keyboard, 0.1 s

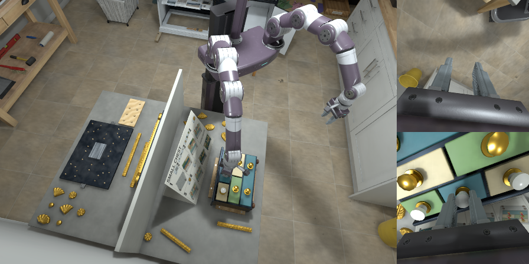R 180 1120 388, 1 100 0, -39 0 -92, 26. L 706 966 636, -1 100 1, -22 -1 98, 40. Base. Camera 1255, 2 87 49, 100 -3 0

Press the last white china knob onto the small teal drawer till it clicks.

R> f3 x26
